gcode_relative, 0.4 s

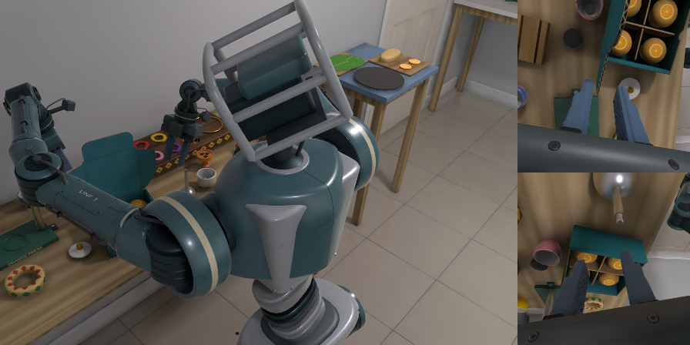R 535 -105 166, -5 40 -92, -95 -31 -9, 36. L 623 174 235, -5 -26 -96, -98 19 0, 24. Base. Camera -449 540 980, 57 -57 -59, -69 -72 4

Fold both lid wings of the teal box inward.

T1 G91 G1 X27.8 Y3.9 Z9.7 A2.8 B4.5 C-20.8 S31.4
